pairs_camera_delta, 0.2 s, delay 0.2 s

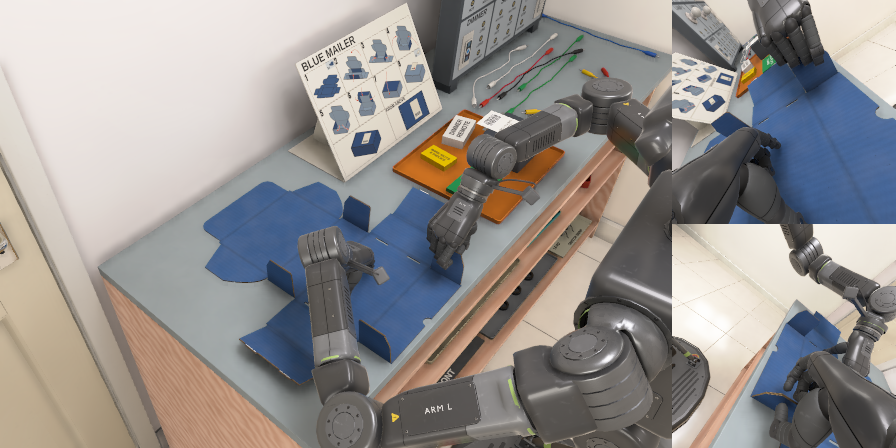R 233 73 1220, -1 72 69, -67 51 -54, 8, tips 18 31 106, 18 64 108, 6 44 75, -10 40 66, -21 39 60. L 41 127 1222, -1 72 69, -50 60 -63, 73, tips 15 13 123, 15 -106 123, 6 -44 75, -10 -40 66, -22 -39 60. Base. Camera 952, 0 -72 -69

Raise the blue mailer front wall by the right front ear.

R: position x=-2 y=-1 z=+2 rotation rx=-0.1 ry=+0.0 rz=+0.0 grip=+1 index index_x=+0 index_y=+0 index_z=+0 middle middle_x=+0 middle_y=+1 middle_z=+0 ring ring_x=+0 ring_y=+0 ring_z=+0 little little_x=+0 little_y=+0 little_z=+0 | L: position x=+0 y=+9 z=+6 rotation rx=-1.9 ry=-0.5 rz=+0.4 grip=-2 thumb thumb_x=+1 thumb_y=-1 thumb_z=+0 index index_x=+1 index_y=+0 index_z=+0 middle middle_x=+0 middle_y=+0 middle_z=+0 ring ring_x=+0 ring_y=+0 ring_z=+0 little little_x=+0 little_y=+0 little_z=+0 | base forward=+0 left=+0 turn_left=+0.0
